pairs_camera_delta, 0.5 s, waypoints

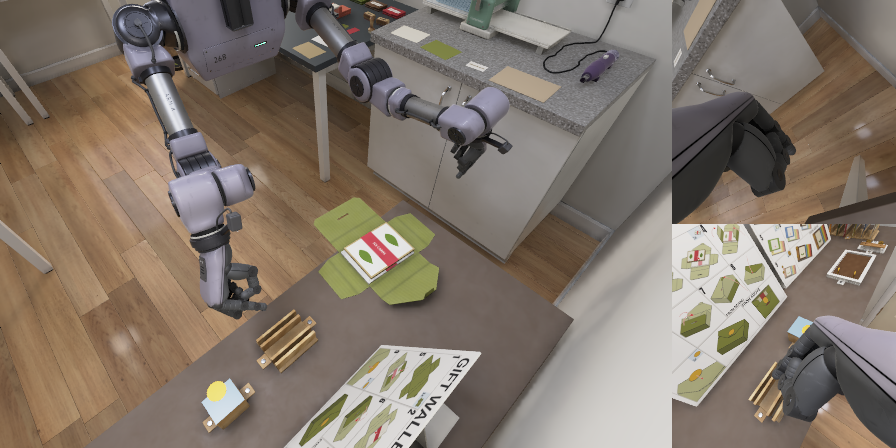R -139 146 665, 66 51 56, -45 86 -26, 0, tips 21 44 81, 20 47 125, 5 43 74, -11 40 66, -27 38 60. L 325 -135 977, -35 70 62, -59 35 -73, 0, tips 21 -45 80, 20 -48 125, 5 -43 75, -11 -40 66, -27 -37 60. Base. Camera 765, -2 -63 -78

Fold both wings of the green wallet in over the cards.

R: position x=+77 y=-20 z=+114 rotation rx=+21.5 ry=-6.3 rz=+12.8 thumb thumb_x=+0 thumb_y=+0 thumb_z=+0 index index_x=+0 index_y=+0 index_z=+0 middle middle_x=+0 middle_y=+0 middle_z=+0 ring ring_x=+0 ring_y=+0 ring_z=+0 little little_x=+0 little_y=+0 little_z=+0 | L: position x=-70 y=+76 z=-23 rotation rx=-10.2 ry=+5.0 rz=+5.9 thumb thumb_x=+0 thumb_y=+0 thumb_z=+0 index index_x=+0 index_y=+0 index_z=+0 middle middle_x=+0 middle_y=+0 middle_z=+0 ring ring_x=+0 ring_y=+0 ring_z=+0 little little_x=+0 little_y=+0 little_z=+0 | base forward=+0 left=+0 turn_left=+0.0
